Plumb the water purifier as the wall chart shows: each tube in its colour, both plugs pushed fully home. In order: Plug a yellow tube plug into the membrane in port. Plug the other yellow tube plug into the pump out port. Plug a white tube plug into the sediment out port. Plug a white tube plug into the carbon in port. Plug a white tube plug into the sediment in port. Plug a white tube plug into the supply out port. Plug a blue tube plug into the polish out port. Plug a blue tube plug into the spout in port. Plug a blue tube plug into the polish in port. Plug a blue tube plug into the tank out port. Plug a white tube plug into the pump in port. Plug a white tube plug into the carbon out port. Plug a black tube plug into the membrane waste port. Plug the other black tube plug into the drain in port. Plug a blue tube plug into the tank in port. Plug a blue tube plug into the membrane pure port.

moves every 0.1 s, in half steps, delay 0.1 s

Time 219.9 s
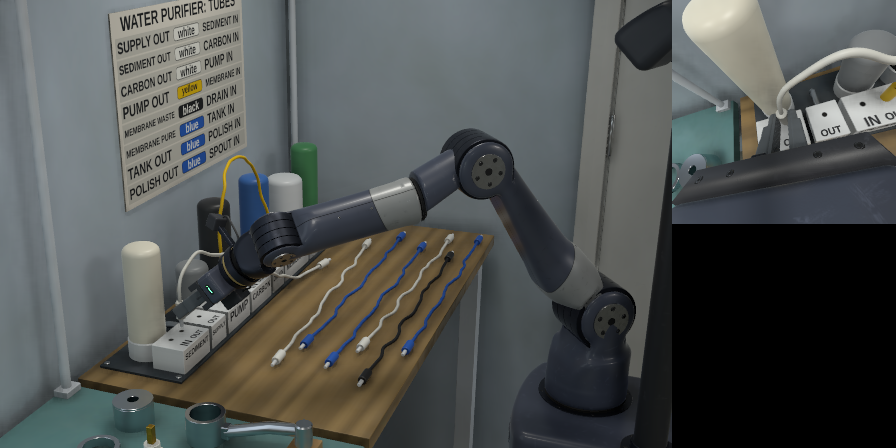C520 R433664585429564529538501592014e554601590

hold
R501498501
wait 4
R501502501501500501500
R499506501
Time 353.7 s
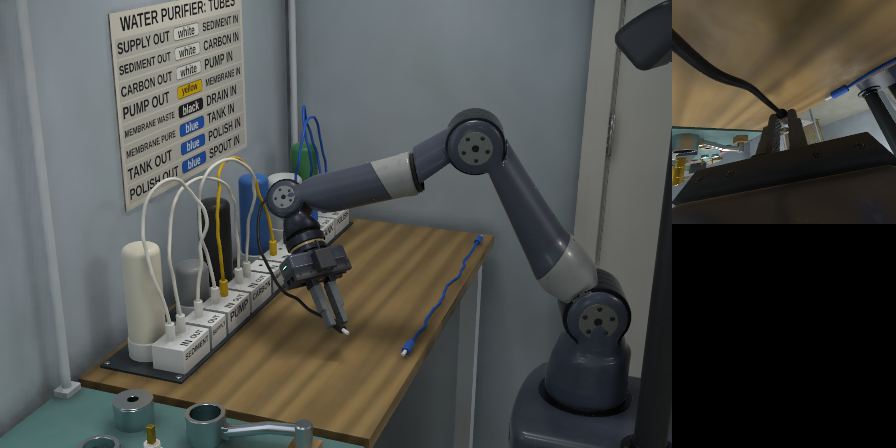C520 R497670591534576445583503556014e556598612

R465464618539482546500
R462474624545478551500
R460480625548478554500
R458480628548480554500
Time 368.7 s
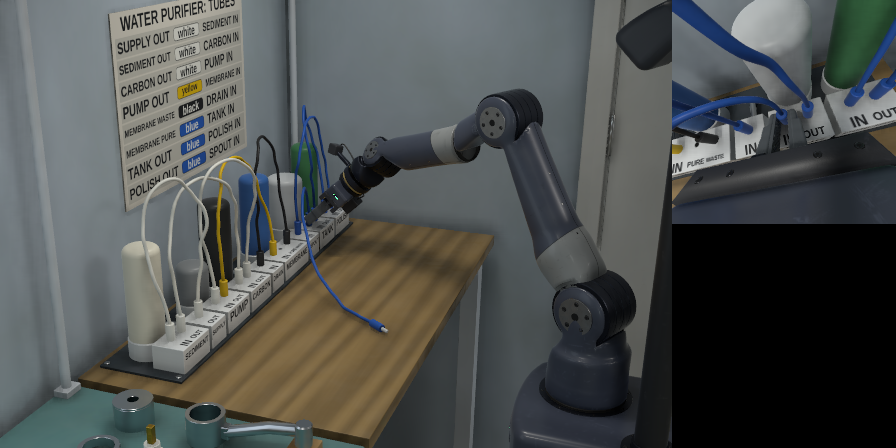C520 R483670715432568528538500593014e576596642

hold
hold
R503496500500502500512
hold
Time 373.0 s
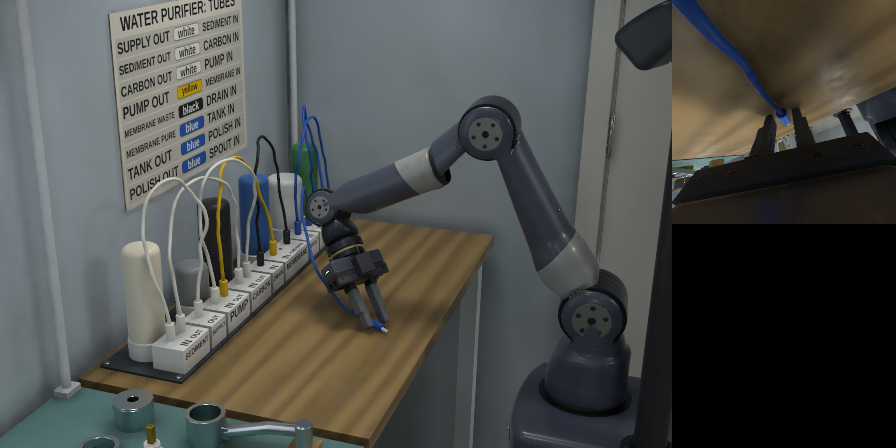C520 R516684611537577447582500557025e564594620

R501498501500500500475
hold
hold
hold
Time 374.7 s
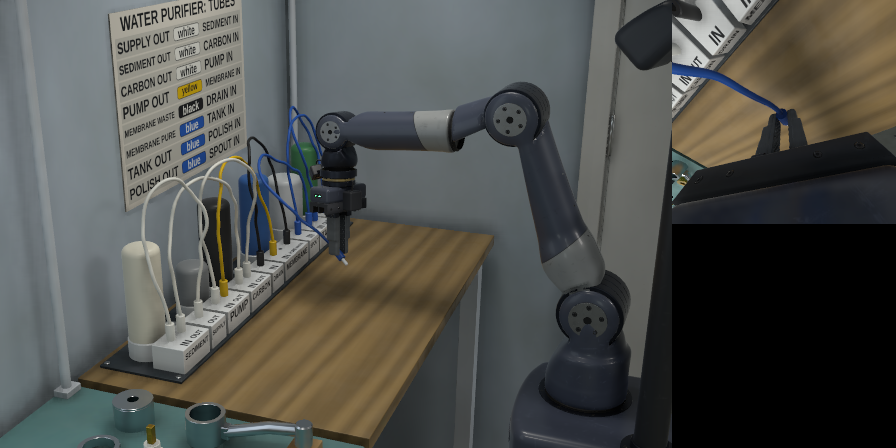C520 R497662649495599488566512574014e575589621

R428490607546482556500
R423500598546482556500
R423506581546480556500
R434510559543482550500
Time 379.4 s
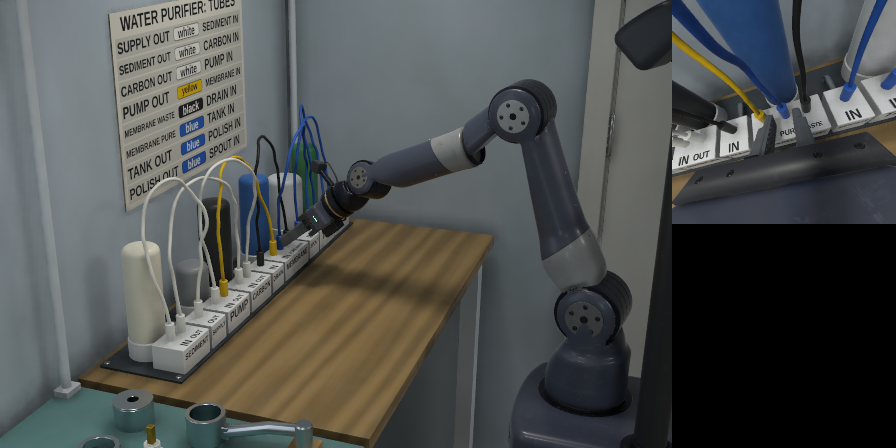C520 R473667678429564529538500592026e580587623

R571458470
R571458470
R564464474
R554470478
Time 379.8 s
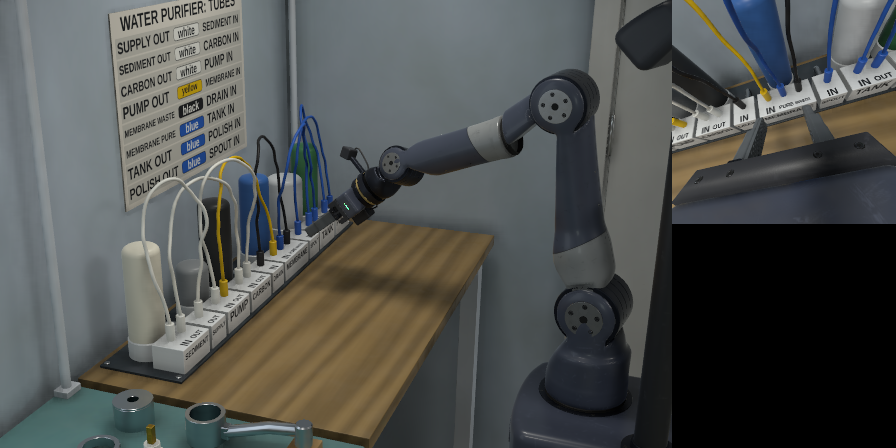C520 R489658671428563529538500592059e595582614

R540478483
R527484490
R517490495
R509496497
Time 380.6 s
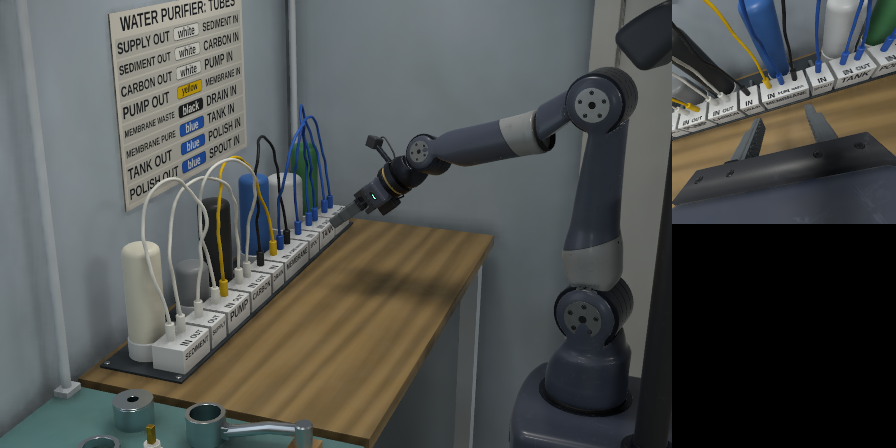C520 R499652667429564529538500592060e606580607

hold
hold
hold
hold
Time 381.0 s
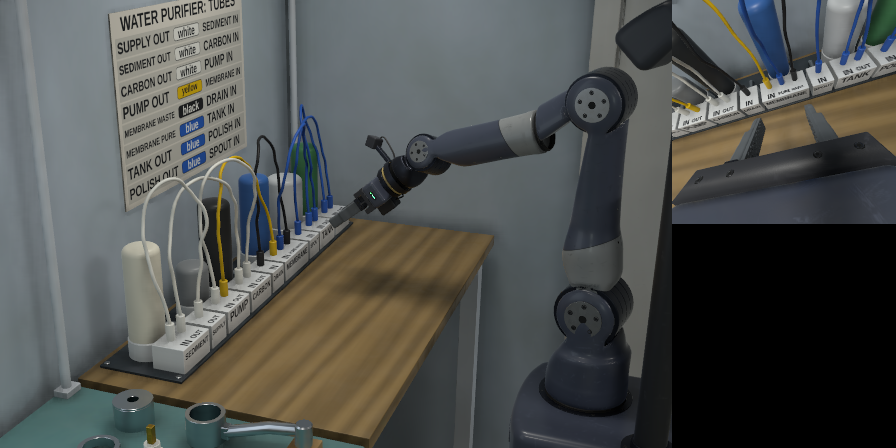C520 R499652667429564529538500592060e606580607

hold
hold
hold
hold
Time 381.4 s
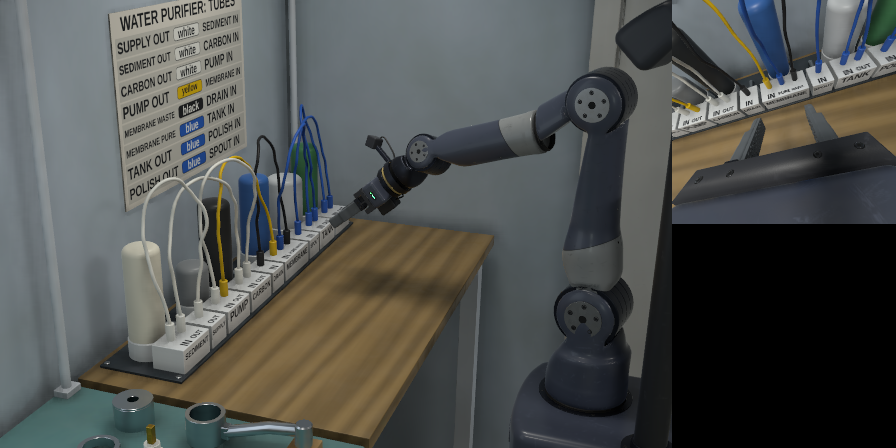C520 R499652667429564529538500592060e606580607

done
